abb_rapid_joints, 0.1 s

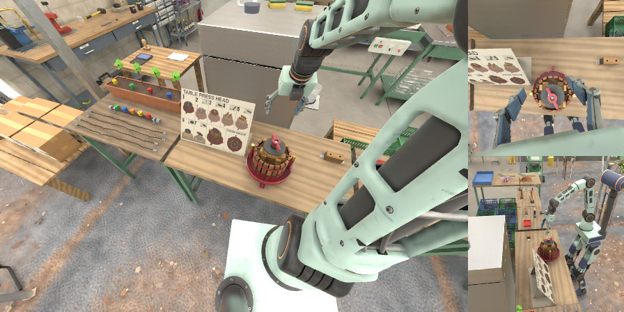R joints 15 6 19 114 -3 43 1, 507 24 1136, 31 2 -95, 6 -100 0, 100. Torso joints 416. Base. Camera -9 145 1541, 56 8 -82, 14 -99 0
MoveAbsJ [14.8,6.1,18.6,113.7,-2.5,42.7,1.4], vmax, fine, tool0;
g_MoveTo 100.4;
Set_torso [415.8];
Set_base [0.0,0.0,0.0];

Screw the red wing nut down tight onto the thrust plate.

Stop;
